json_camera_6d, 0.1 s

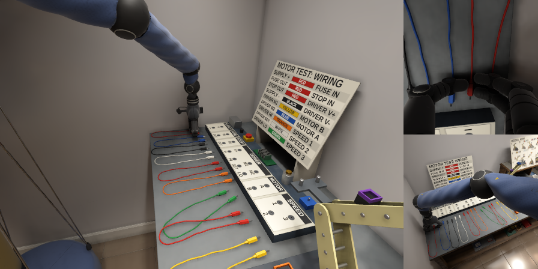R -40 -4 1140, 3 86 51, -10 -51 86, 9, tips 0 -16 159, 15 15 160, -15 17 160. Base. Camera 538, 0 -88 -47
{"arm": {"position": [-0.040, -0.004, 1.140], "rotation": [-0.994, 0.075, -0.076, -0.104, -0.505, 0.857], "gripper": 0.009, "thumb": [0.000, -0.016, 0.159], "index": [0.015, 0.015, 0.160], "middle": [-0.015, 0.017, 0.160]}, "base": [0.000, 0.000, 0.000]}

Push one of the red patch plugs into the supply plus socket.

{"arm": {"position": [-0.040, 0.000, 1.141], "rotation": [-0.994, 0.072, -0.078, -0.104, -0.496, 0.862], "gripper": 0.003, "thumb": [0.000, -0.013, 0.159], "index": [0.015, 0.010, 0.160], "middle": [-0.015, 0.013, 0.160]}, "base": [0.000, 0.000, 0.000]}
